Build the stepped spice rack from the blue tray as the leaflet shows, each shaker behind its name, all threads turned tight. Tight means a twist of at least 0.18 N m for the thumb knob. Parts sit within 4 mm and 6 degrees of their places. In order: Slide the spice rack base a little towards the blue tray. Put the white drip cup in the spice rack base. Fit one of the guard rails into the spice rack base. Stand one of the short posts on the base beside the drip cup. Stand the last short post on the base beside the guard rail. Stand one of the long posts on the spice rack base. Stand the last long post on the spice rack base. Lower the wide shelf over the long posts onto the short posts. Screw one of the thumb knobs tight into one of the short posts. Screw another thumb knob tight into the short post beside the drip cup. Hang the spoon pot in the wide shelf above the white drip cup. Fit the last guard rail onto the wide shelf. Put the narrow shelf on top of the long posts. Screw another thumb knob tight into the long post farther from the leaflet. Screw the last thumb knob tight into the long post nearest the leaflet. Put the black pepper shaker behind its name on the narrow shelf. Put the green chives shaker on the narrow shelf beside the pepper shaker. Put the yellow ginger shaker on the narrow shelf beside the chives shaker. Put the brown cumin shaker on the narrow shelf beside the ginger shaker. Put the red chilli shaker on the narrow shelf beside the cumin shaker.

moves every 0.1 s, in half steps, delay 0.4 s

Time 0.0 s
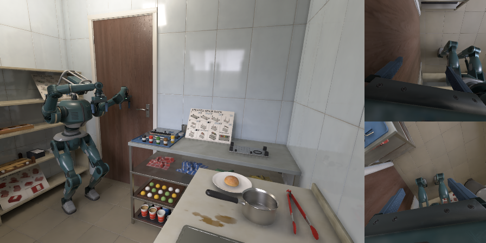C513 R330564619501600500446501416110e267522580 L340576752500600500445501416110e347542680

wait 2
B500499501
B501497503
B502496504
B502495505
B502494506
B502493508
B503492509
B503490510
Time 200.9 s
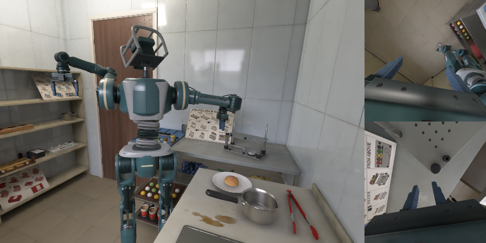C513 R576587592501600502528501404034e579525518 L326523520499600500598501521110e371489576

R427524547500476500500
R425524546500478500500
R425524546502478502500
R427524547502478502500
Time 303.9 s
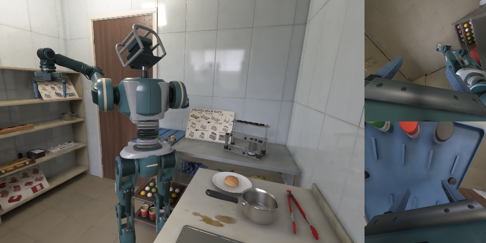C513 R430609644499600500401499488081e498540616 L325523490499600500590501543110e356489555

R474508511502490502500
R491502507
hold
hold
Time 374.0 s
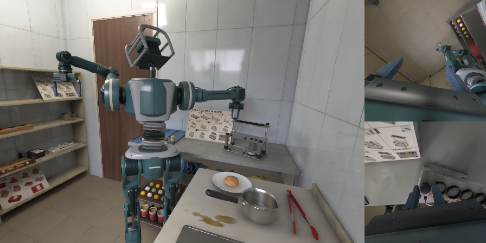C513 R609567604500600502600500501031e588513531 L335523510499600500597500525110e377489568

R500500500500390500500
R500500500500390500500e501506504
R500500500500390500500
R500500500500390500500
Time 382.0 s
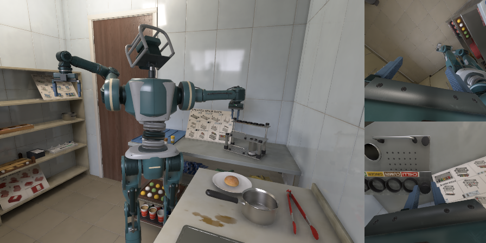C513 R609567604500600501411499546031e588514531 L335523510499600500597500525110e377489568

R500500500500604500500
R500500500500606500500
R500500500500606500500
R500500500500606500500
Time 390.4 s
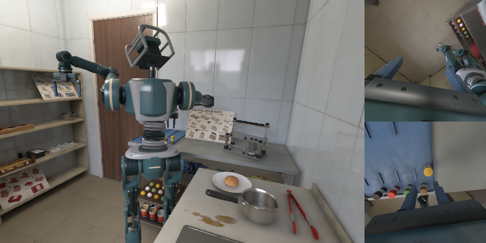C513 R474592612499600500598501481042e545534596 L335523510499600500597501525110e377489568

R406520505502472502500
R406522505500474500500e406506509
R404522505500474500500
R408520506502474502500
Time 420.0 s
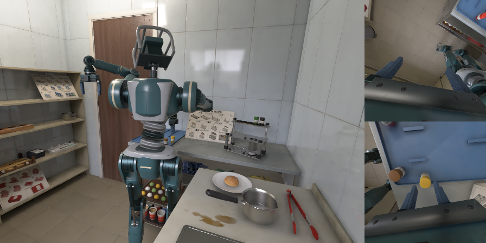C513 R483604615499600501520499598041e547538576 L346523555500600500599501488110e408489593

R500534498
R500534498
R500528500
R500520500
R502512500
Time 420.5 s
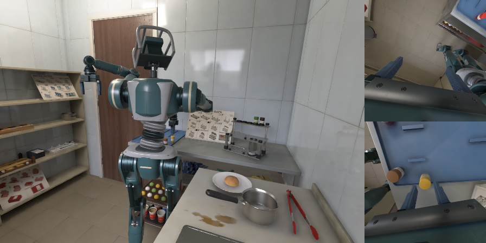C513 R483608615499600501519499598041e547541575 L346523555500600500599500488110e408489593

hold
hold
R500500500
hold
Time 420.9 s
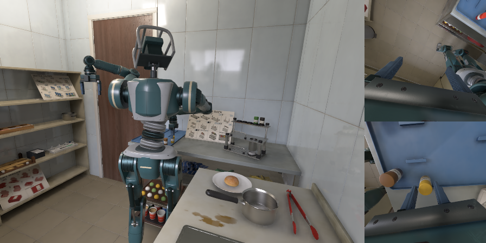C513 R483613615499600501519499598041e546543575 L346523555500600500599500488110e408489593

R500500500500500500460
hold
hold
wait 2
R500492500
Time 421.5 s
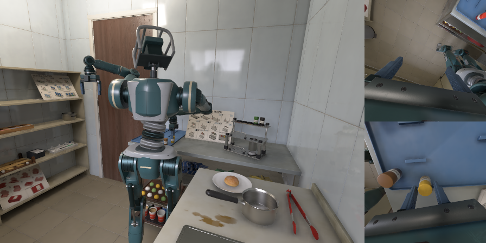C513 R483614615499600501519499598033e546543575 L346523555500600500599500488110e408489593

R502484500
R510470497
R525460495
R550456491500502500500e551468485
R575456484498504500500
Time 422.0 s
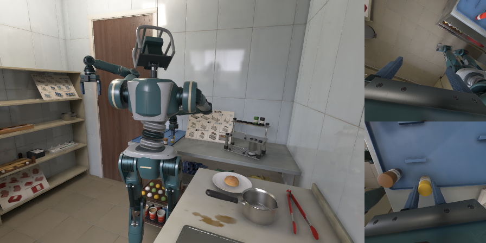C513 R483613615499600501519499598031e546543575 L346523555500600500599500488110e408489593

R589456482
R593456480498504500500
R595458481500504500500
R595458481500504500500
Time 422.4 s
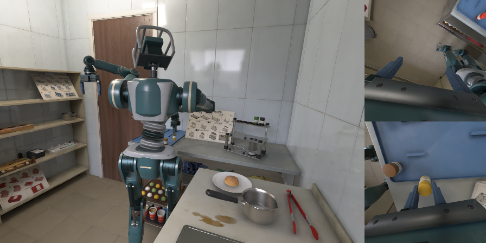C513 R491604613499600502520499598031e556537571 L346523555500600500599500488110e408489593

R595456481500504500500
R595458481498504500500e557468439
R597458481498504500500e551470436
R597456481500504500500e548472432
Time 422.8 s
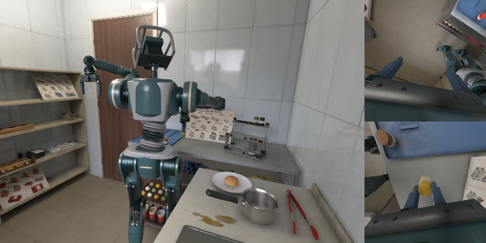C513 R511595609499600502523499597031e572531560 L346523555500600500599500488110e408489593

R595456481500504498500
R596458479500504498500
R595458481500504500500
R595458481500504500500
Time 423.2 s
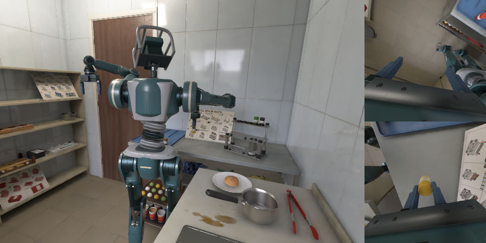C513 R533586605499600501525499597031e584525545 L346523555500600500599500488110e408489593

R595456481498506500500
R595456481
R595458481500504498500
R597458481500504498500
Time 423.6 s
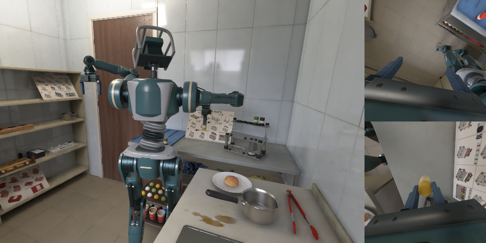C513 R553576600499600502528498596031e591521531 L346523555500600500599500488110e408489593

R597458481500504500500
R595456481500504500500
R595456481500504498500
R595458481500504498500e500488484
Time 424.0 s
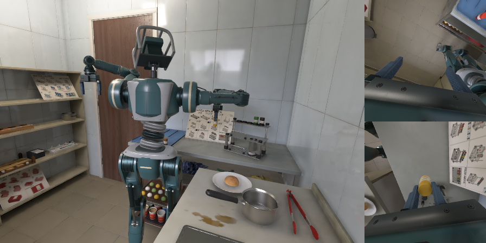C513 R574567596499600502531498595031e593519521 L346523555500600500599500488110e408489593

R595466481500504498500e499488492
R595472481500506498500e499490494
R595482481
R595490481500504500500
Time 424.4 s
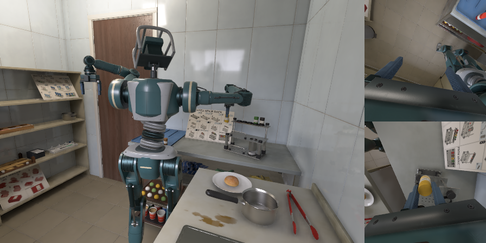C513 R595558591499600502534498594031e594517516 L346523555500600500599500488110e408489593

R591498482500504500500
R583500483500504498500
R562500488
R537500495500502498500
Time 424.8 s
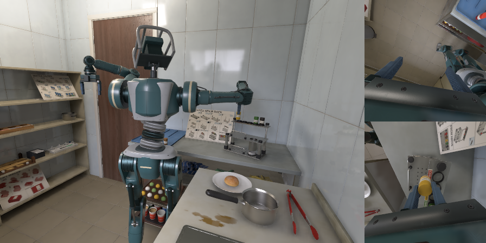C513 R616552587499600502537498593031e594516517 L346523555500600500599500488110e408489593

R516500500
hold
hold
R500500500
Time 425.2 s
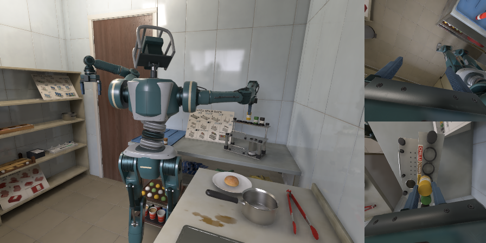C513 R631552583499600502539498592031e593515520 L347523555500600500599500488110e408489593

hold
R500504500
R500510500
R500516498
R500520498
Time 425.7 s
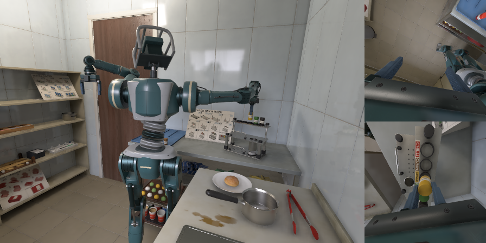C513 R633552584500600502540498592031e593515521 L346523555500600500599500488110e408489593

R500520500
R500518500
R500516500
R500514500
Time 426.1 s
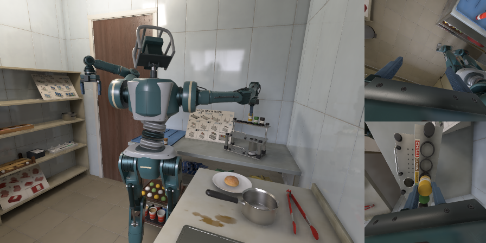C513 R633556583500600502540498592031e593516520 L346523555500600500599500488110e408489593

R500510500
R500506500
hold
hold
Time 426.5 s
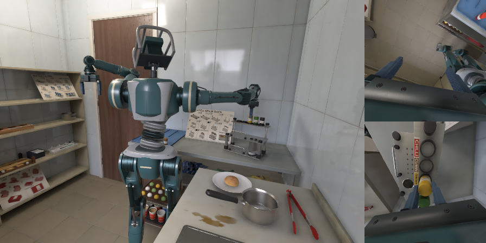C513 R633559583500600502540498592031e593517519 L346523555500600500599500488110e408489593

R500504500498500500510
hold
hold
hold
R500498500
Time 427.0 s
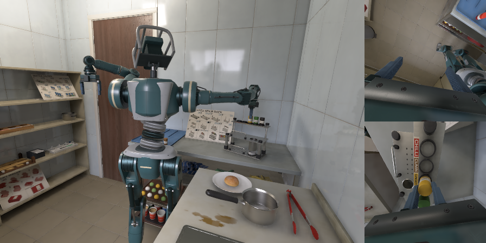C513 R633559583500600502540498592031e593517519 L346523555500600500599500488110e408489593

R500492500
R498482502
R492466501500498500500
R482458502500494500500
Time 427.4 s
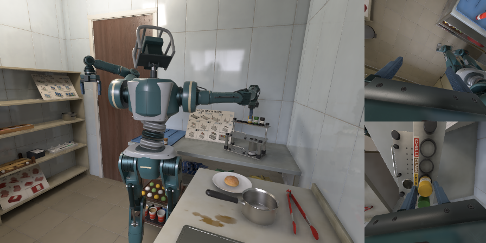C513 R633560583500600502540498592041e593517519 L346523555500600500599500488110e408489593

R457468504500486500500
R430484507500480500500
R414506507500476500500
R410522506500474500500
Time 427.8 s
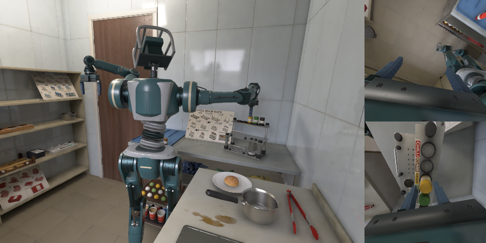C513 R631554583500600502538498593041e593516519 L346523555500600500599501488110e408489593

R408530508500474502500
R406532509500474502500
R406534507500474502500
R406534507500474502500
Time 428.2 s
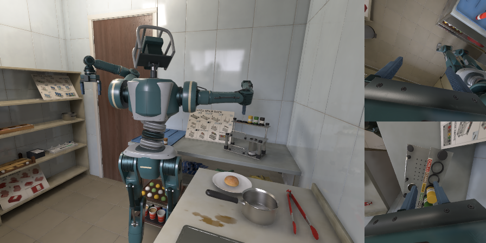C513 R614554585501600502521498598041e594517513 L346523555500600500599501488110e408489593

R406534507500474502500
R406534507500474502500e500500514
R406532509500474500500e499498520
R406532509500474500500e498502528
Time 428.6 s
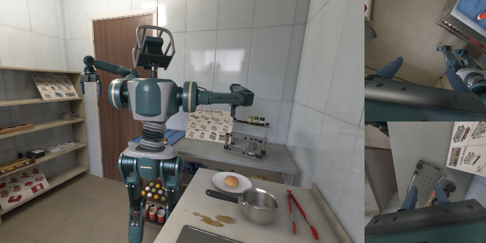C513 R594560587501600502502498600041e594518511 L346523555499600500599501488110e408489593

R408534508500474502500e498508532
R408532508500474502500e495508538
R408530508500474500500e492508545
R408530508500474500500e489508551
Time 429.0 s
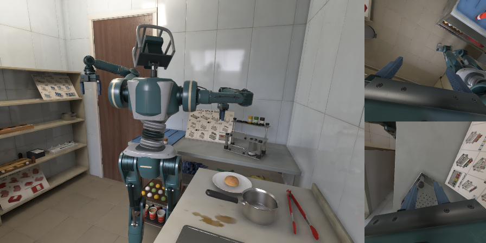C513 R574568589501600502483498598041e594518516 L346523555500600500599500488110e408489594

R408534508500472502500e484512556
R408534510500474502500e482512560
R408532508500474500500
R406532507500474500500
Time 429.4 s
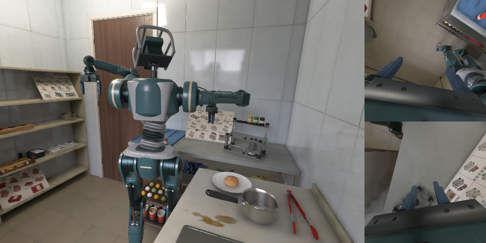C513 R554575590500600502464499593041e592520525 L346523555499600500599501488110e408489593

R406532507500474500500
R408532508500474502500
R408532508500474502500
R408532510502474500500e448518570
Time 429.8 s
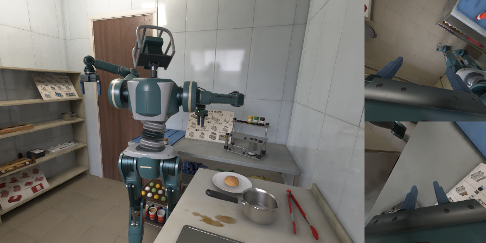C513 R533582592500600501446499584041e587523539 L346523555499600500599501488110e408489594

R408532510500474500500e442516569
R408532508500474500500e439518564
R408532508500474502500
R408532508502474502500
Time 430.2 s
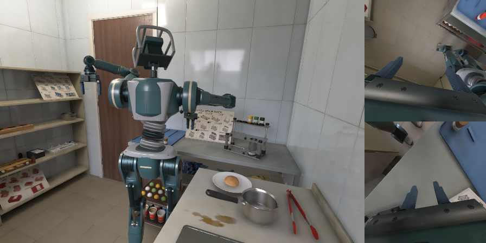C513 R513589594500600501431499572041e577528554 L347523555499600500599501488110e408489593

R408532508500474500500
R408532508500474500500
R410530508500474500500
R418528507502476502500
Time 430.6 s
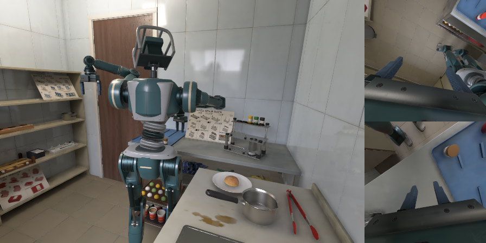C513 R493596596499600501418499557041e563533568 L346523555499600500599501488110e408489593

R441520504502484502500
R465512503500490500500
R484504502
hold
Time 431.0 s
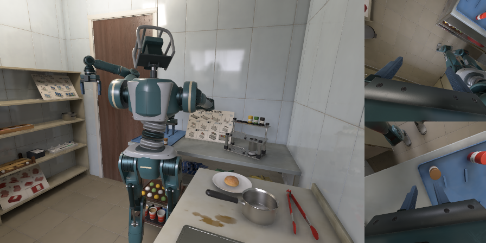C513 R474603598499600500409499540041e546538576 L346523555499600500599501488110e408489593

R500500500
hold
hold
hold
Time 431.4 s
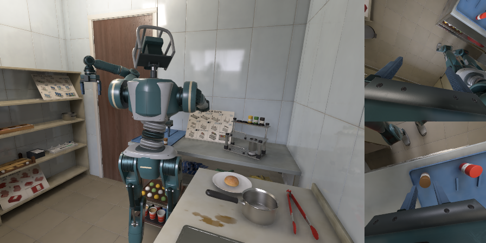C513 R469604598500600500407499536041e541539578 L346523555500600500599501488110e408489593

R500506500
R502514500
R502524500
R502532500502500500500
R500534500
R500530498
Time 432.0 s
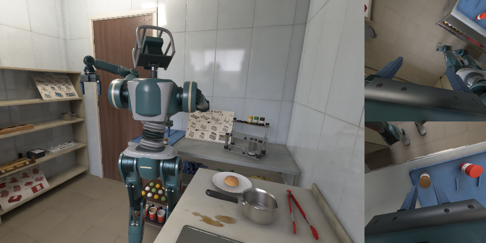C513 R469606598499600500407499536041e541540578 L346523555500600500599500488110e408489593

R500520500
R500510500
R500504500
hold
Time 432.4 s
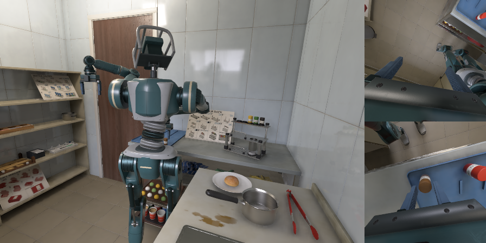C513 R470612598499600501407499536041e541543577 L346523555500600500599500488110e408489593

hold
R500500500500500500460
hold
hold
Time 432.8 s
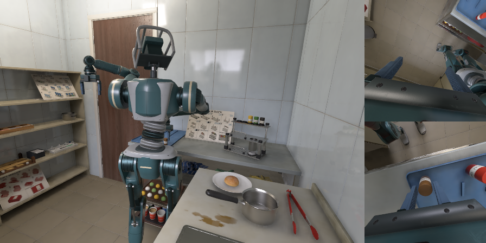C513 R470614598499600501407499536041e541544576 L346523555500600500599500488110e408489593

hold
R500496500
R500490500
R506478501e508482503
R516466500500504500500
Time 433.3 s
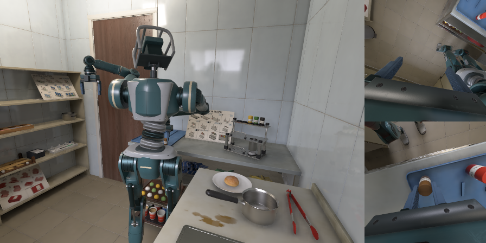C513 R470614598499600501407499536031e541544576 L346523555500600500599500488110e408489593

R538460499500512500500
R565460497500520500500
R587460496498526500500
R596460495498528500500
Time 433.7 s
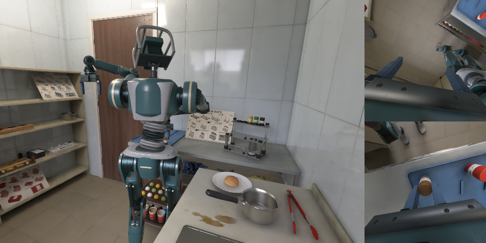C513 R471609598499600501407499537031e543541577 L346523555500600500599500488110e408489593

R600460495500530500500
R600460495500530500500
R600460495500530500500
R600458495498530500500e567464440
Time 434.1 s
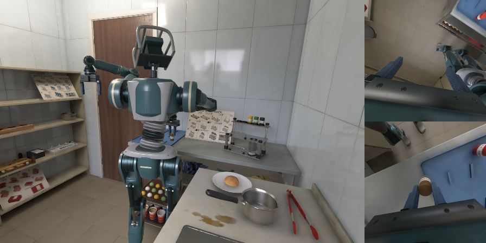C513 R488601597499600501415498553031e558536570 L347523555500600500599500488110e408489593

R600458495498530500500
R600460495500530498500
R600460495500530498500
R599460497500530500500
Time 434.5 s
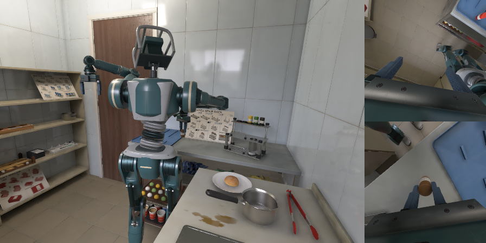C513 R510592596499600502429498571031e575529557 L346523555500600500599500488110e408489593

R599460497498528500500
R599458497500528500500
R600458495500530500500
R600460495500530498500
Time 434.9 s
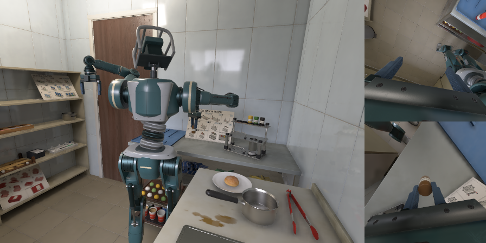C513 R531583595499600502447498585031e586524542 L346523555500600500599500488110e408489593

R600460495500530498500
R600460495500530500500
R600460495498530500500e509486463
R599460497498530498500e508486471
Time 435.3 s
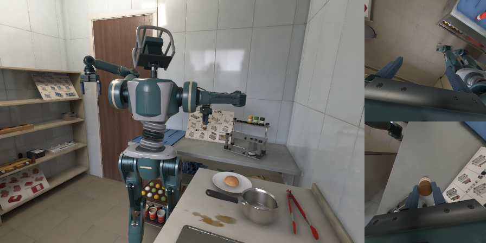C513 R553574594499600502467498594031e592521528 L346523555500600500599500488110e408489593

R597458497500530498500e501490476
R600458495500530500500e501492480
R600460495500530500500
R600462495500530498500
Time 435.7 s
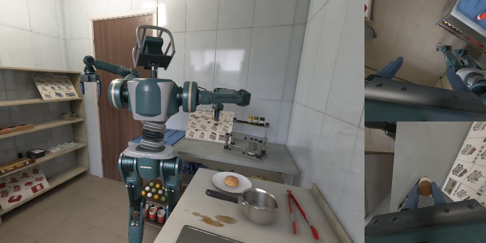C513 R575565593500600502489498599031e593518520 L346522555500600500599500488110e408489594

R599466497500528498500
R599474497500528498500
R597482497500530498500
R591490496500528498500
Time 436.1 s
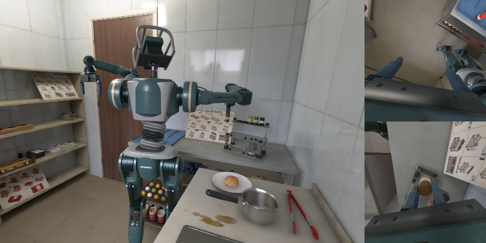C513 R596556592500600502512498599031e594516517 L346523555500600500599500488110e408489593

R575498498500522498500
R551500499500516498500
R526500502500508498500
R510500501
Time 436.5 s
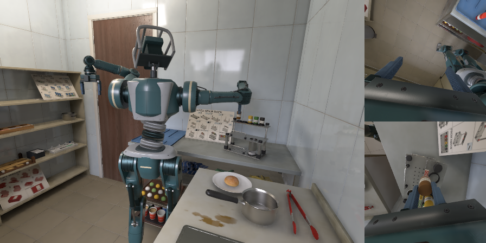C513 R617552591500600502533498595031e593516521 L346523555500600500599500488110e408489593

R502500500
hold
hold
R500504500
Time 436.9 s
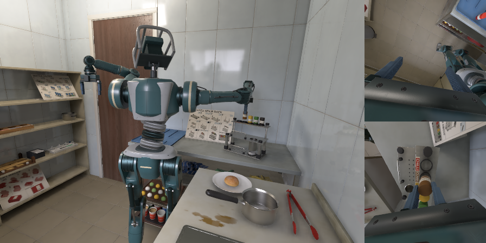C513 R624552591500600502539498592031e593515524 L346523555500600500599500488110e408489593

R500510500
R500516500
R500520500498500502500
R500522500
R500520500
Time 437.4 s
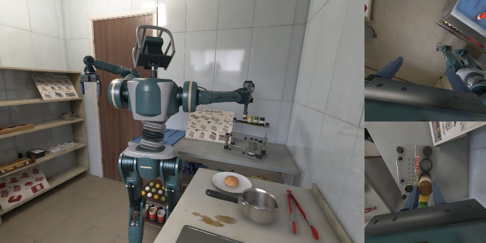C513 R624553590500600502539498592031e593516523 L346523555500600500599500488110e408489593

R500516500
R498512500
R498510500
R500506500
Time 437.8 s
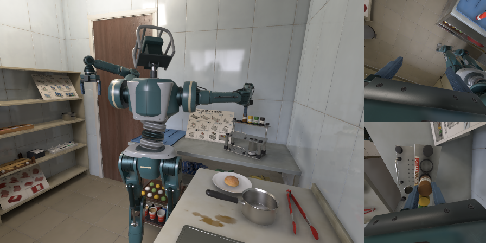C513 R624558591500600501539499592031e593517523 L346523555500600500599500488110e408489593

hold
hold
R500506500500500500510
hold
